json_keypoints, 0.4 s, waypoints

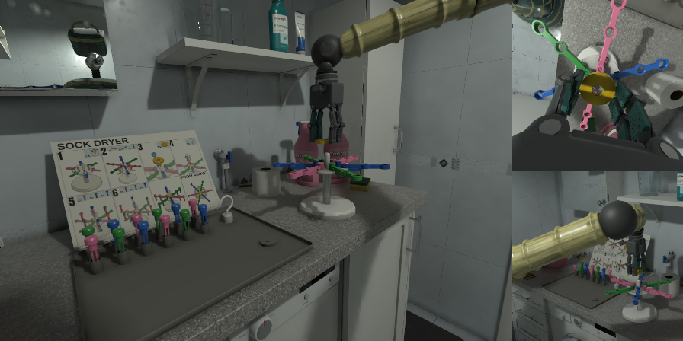R 725 -435 234, 1 0 -100, 100 -8 1, 54. Base. Camera 326 224 307, 71 -67 -22, -69 -72 -5
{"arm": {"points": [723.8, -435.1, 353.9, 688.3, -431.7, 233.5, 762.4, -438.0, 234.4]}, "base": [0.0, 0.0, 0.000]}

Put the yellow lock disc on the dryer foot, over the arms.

{"arm": {"points": [724.6, -443.8, 334.6, 693.8, -441.7, 214.2, 758.3, -447.0, 215.0]}, "base": [0.1, 0.0, 0.000]}
